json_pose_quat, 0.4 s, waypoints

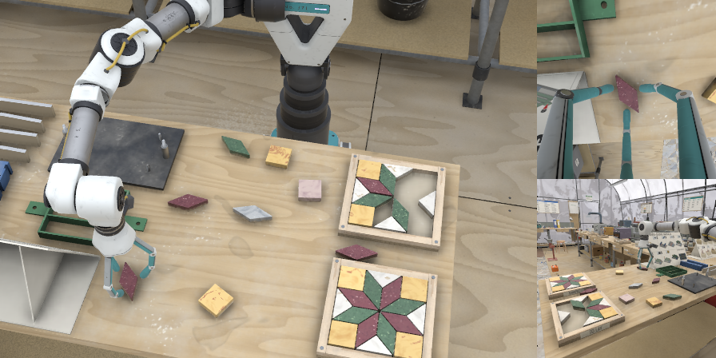R 762 -319 27, 0 0 -100, 62 78 0, 56, tips 0 -35 200, 30 17 199, -30 18 199. Base. Camera 1548 94 1446, -61 -8 -79, -12 99 -1
{"arm": {"position": [0.762, -0.319, 0.027], "rotation": [0.001, -0.329, -0.945, 0.000], "gripper": 0.056, "thumb": [0.000, -0.035, 0.200], "index": [0.030, 0.017, 0.199], "middle": [-0.030, 0.018, 0.199]}, "base": [0.000, 0.000, 0.000]}

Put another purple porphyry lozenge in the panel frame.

{"arm": {"position": [0.761, -0.318, 0.019], "rotation": [0.001, -0.328, -0.945, -0.001], "gripper": 0.055, "thumb": [0.000, -0.032, 0.199], "index": [0.028, 0.016, 0.199], "middle": [-0.028, 0.016, 0.199]}}
